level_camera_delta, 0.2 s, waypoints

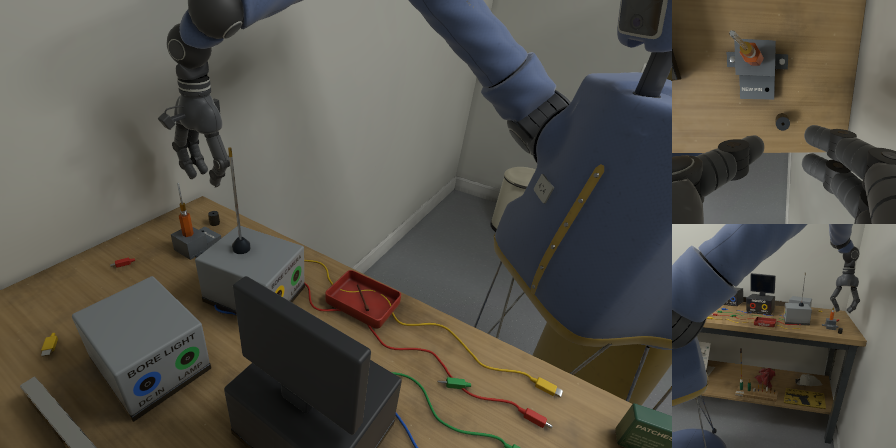R -274 411 818, -5 100 6, -79 -7 61, 38, tips 0 -31 176, 15 29 178, -15 29 178. Base. Camera 552, 2 55 84, 100 -3 0

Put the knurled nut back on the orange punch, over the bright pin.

R501542507498495499501t500500500i500500500m500500500
